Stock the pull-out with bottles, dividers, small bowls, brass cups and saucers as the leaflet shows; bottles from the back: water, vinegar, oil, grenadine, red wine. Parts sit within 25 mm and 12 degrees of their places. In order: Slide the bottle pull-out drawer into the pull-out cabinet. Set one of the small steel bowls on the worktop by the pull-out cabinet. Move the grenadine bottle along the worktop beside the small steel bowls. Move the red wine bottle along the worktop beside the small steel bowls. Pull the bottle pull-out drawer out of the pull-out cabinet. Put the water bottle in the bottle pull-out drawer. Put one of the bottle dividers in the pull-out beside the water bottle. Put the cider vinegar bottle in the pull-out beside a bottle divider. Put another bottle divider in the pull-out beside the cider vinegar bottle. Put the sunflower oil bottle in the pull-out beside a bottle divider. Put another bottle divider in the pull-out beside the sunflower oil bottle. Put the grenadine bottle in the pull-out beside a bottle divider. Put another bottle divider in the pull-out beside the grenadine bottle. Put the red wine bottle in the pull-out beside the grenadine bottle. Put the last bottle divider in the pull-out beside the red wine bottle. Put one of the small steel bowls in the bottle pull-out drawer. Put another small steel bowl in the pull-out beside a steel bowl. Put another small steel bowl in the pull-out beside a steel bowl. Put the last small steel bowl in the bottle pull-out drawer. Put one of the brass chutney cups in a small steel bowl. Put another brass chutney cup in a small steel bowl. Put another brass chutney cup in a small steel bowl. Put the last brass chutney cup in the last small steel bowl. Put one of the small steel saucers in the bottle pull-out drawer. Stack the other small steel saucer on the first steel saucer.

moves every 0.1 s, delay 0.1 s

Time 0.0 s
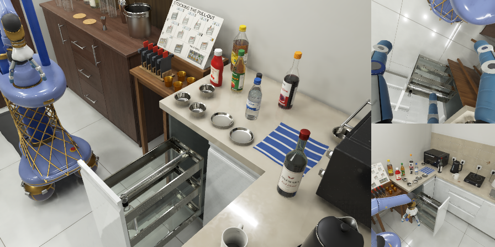C540 R317702577499600499578501563142t500418647i571541647m429541647e277625646

hold
R500498500
R500492500e500492500
R500484500e500483500
R500478500e500479500
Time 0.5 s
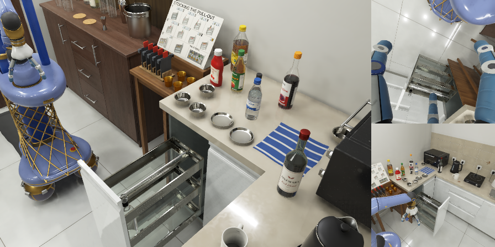C540 R317699577499600499578501563142t500418647i571541647m429541647e277624646

R500473500e500479501
R500476500e500479500
R500479500e500479500
R500480500e500479500
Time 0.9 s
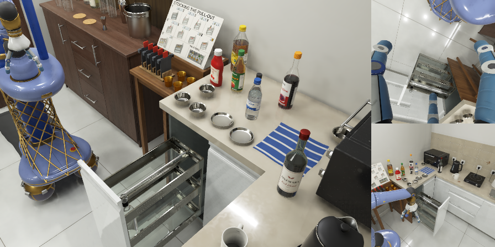C540 R317689577499600499578501563142t500418647i571541647m429541647e277614646

R500479500e500479500
R500480500e500479500
R500482500e500479499
R500487500e500481499
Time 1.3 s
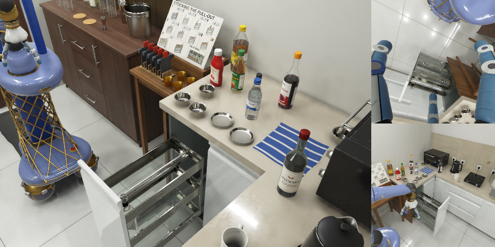C540 R317680577499600499578501563142t500418647i571541647m429541647e277605646

R500494500e501490499
hold
hold
hold
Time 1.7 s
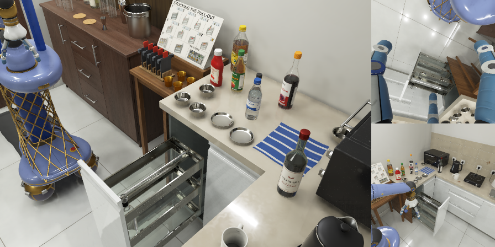C540 R317678577499600499578501563142t500418647i571541647m429541647e277600646

hold
B501500500
B504500501
B509501503
B513501505
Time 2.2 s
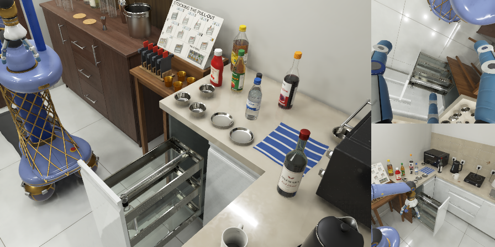C540 R318677577499600499578501563142t500418647i571541647m429541647e278600646

B517501506
B522501507
B526502508
B530502509
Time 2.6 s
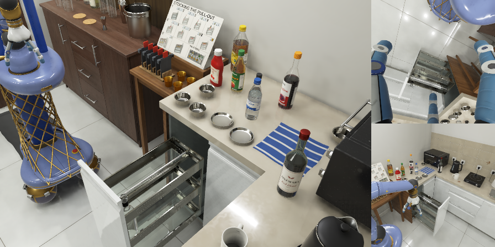C540 R325677571499600499576501564142t500418647i571541647m429541647e285600638

B533503510
B536503512
B539503513
B542503513
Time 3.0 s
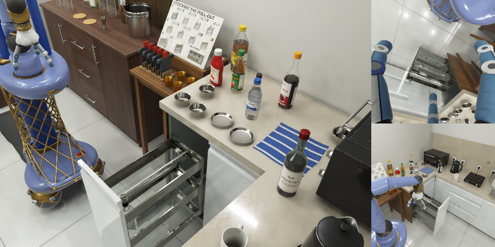C540 R337677564499600499575501567142t500418647i571541647m429541647e293600630

B544503514
B546503515
B548504515
B549504515
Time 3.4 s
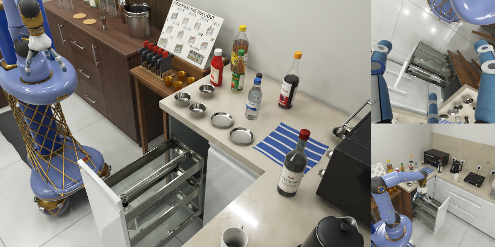C540 R354677552499600499572501570142t500418647i571541647m429541647e307600617

B549504516
B548504516
B548504515
B548503515
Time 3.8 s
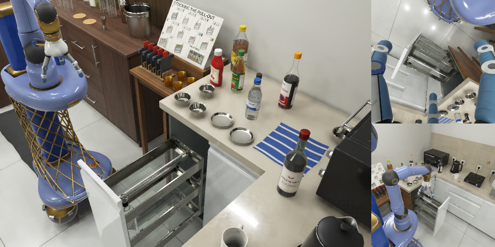C540 R373677541499600499568501573142t500418647i571541647m429541647e324600603

B547503515
B545504515
B543504514
B540503513
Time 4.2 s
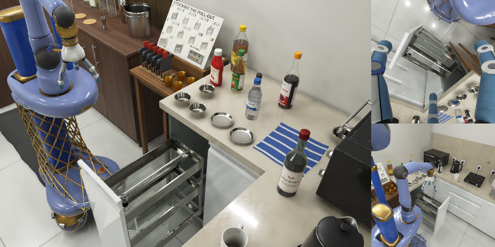C540 R393677531499600499565501576142t500418647i571541647m429541647e340600591

B538502512
B535502511
B531502510
B527502509
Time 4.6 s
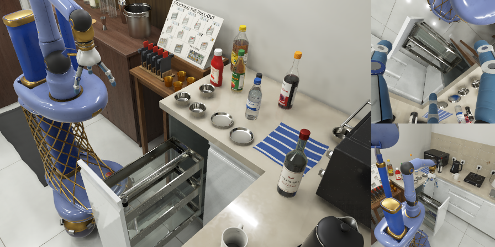C540 R411677522499600499562501579142t500418647i571541647m429541647e357600579

R499499500 B524502507
B520502506
B515501505
B510500503
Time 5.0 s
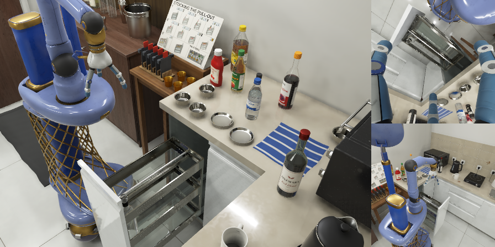C540 R419677519499600499560501580142t500418647i571541647m429541647e363600576

B506500502
hold
hold
hold
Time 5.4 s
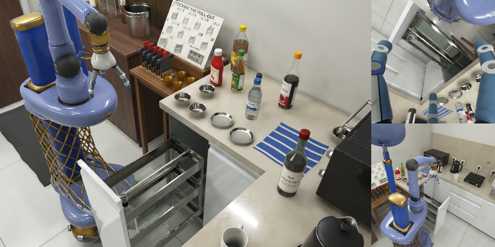C540 R422677517499600499559501580142t500418647i571541647m429541647e366600574

hold
hold
hold
R499504497t500504500i496498500m504498500
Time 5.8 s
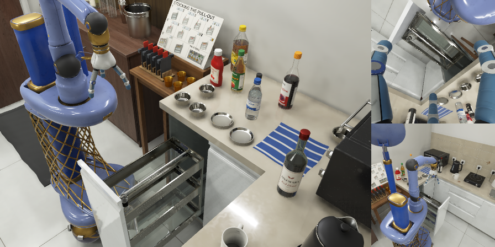C540 R422677517500600499559501580142t500418647i571541647m429541647e366600574

R498509493501501499500t500510500i492495500m508495500
R496518486503501497500t500512500i490494500m510494500
R493526480504502496500t500510500i491495500m509495500
R492533474504502496500t500507500i491495500m509495500
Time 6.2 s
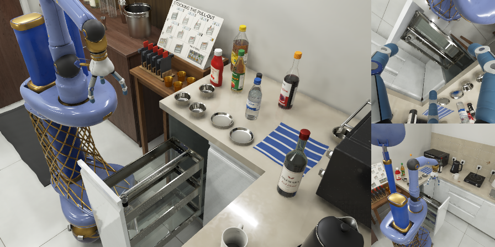C540 R421683513502600503560497580124t500430647i561535647m439535647e367600571

R491538470504503495500t500505500i491495500m509495500
R490541468504503495500t500505500i491495500m509495500
R490541469504503495500t500506500i491495500m509495500
R490541469505503495500t500507500i491495500m509495500
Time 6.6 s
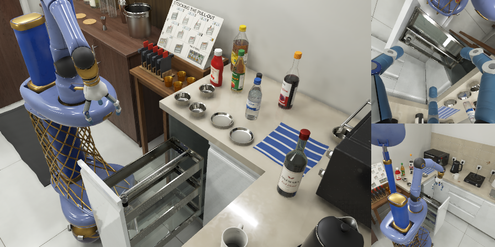C540 R416703499511599511563485576100t500438647i549528647m451528647e376601555

R490541468505503495500t500508500i490494500m510494500
R490542468504503495500t500508500i490494500m510494500
R490542469504503495500t500508500i490494500m510494500
R491541468505503495500t500508500i491495500m509495500
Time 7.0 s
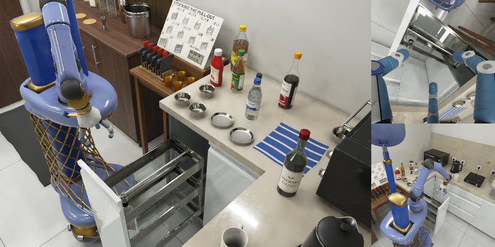C540 R412721486518596519565474572075t500449647i537521647m463521647e383609533

R491541468505503495500t500509500i495497500m505497500
R491542469505503495500t500512499i497498499m503498499
R491541470504503495500t500503499i495497498m505497498
R492538474503502495500t500511498i484491495m516491495
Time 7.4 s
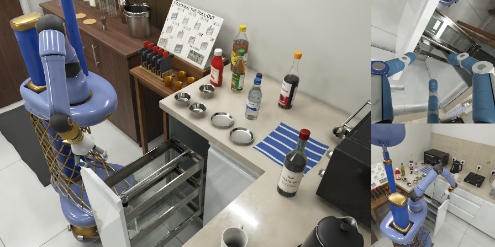C540 R408739472526593527565463566058t500460646i531518646m469518646e383623512

R495535480503502496500t500504500i500500501m500500501
R498527487502502498500t500508499i495497499m506497499
R500518493501501499500t500499501i508505502m492505502
R500509497
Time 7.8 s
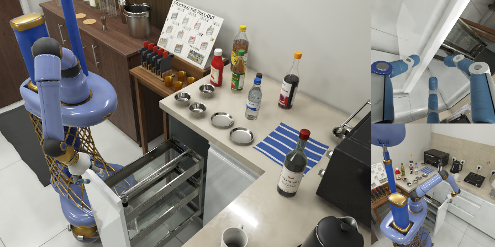C540 R406751466530591530565458563044t500467646i525514645m476514645e381633502

R500503499
hold
Ri501500500m499500500
hold
hold
